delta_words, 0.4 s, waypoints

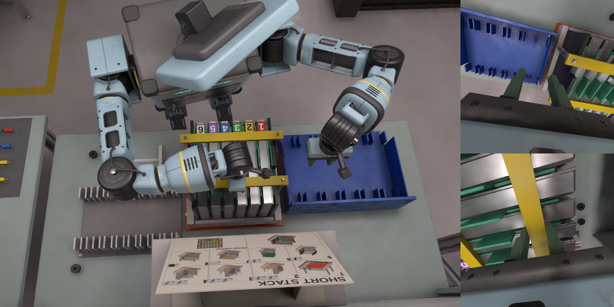R 24 1101 339, -2 100 0, 5 0 -100, 30. L 270 998 371, 0 100 0, -100 0 -5, 44. Base. Camera 2119, 1 93 37, 100 -1 0

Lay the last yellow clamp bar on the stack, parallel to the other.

R down 7 away 1 open 15 L right 0 tipaway 0 B500500500
